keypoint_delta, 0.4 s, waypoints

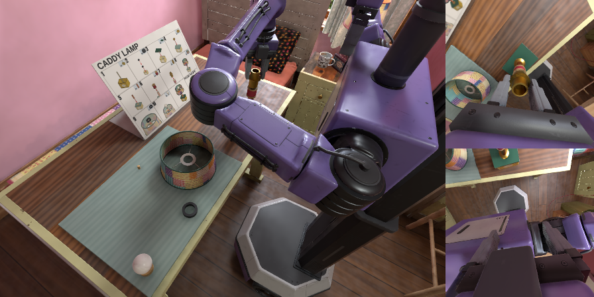R 344 270 599, 0 100 0, 46 0 89, 94. L 129 430 680, 0 100 1, 100 0 7, 41. Base. Camera 1436, 4 77 64, 100 -5 0

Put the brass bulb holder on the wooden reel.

R499500501499499500499499500 L499509501478500499524500495
